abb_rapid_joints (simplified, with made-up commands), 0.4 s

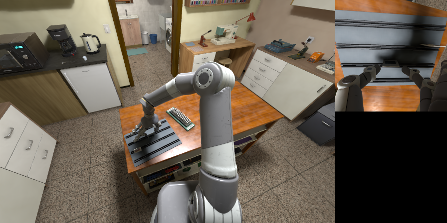R joints 8 44 43 107 -50 52 -74, 531 238 79, -3 6 -100, -40 91 6, 56, tips 0 -41 176, 30 124 157, 0 39 178, -30 125 156. Torso joints 762. Camera 20 151 832, 68 -5 -73, -7 -100 0
MoveAbsJ [8.4,43.8,42.8,106.7,-49.8,51.8,-74.4], v10, fine, tool0;
g_MoveTo 56.4;
Set_thumb [0.0,-40.8,176.0];
Set_index [30.3,124.4,157.1];
Set_middle [0.0,38.9,178.1];
Set_ring [-30.3,125.3,156.4];
Set_torso [762.3];

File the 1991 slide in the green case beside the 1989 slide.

MoveAbsJ [7.2,45.2,41.2,107.1,-50.9,49.1,-72.1], v50, fine, tool0;
g_MoveTo 57.0;
Set_thumb [0.0,-40.9,176.1];
Set_index [30.3,124.2,157.2];
Set_middle [0.0,39.0,178.1];
Set_ring [-30.3,125.6,156.0];
